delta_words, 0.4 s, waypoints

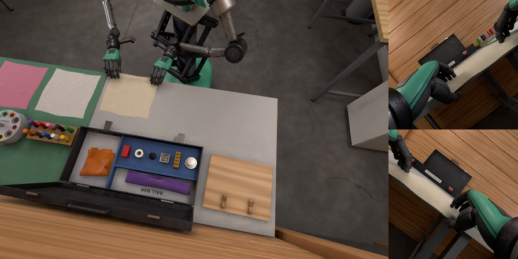R -392 893 638, 6 70 -71, 6 -71 -70, 35, tips 15 25 124, 21 72 125, 4 78 125, -13 74 122, -27 76 109. L -191 892 602, -29 70 -66, 29 72 63, 42, tips 15 -18 124, 21 -76 126, 4 -75 125, -12 -76 122, -27 -77 109. Base. Camera 1687, 1 94 35, 100 -1 0

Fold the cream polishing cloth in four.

R up 4 away 4 tipaway 0 close 5t500501500i500497501m500493501r500494500l500495500 L right 1 up 4 away 4 tipaway 0 close 11t500496500i500507500m500506500r500507500l500505500 B500500500
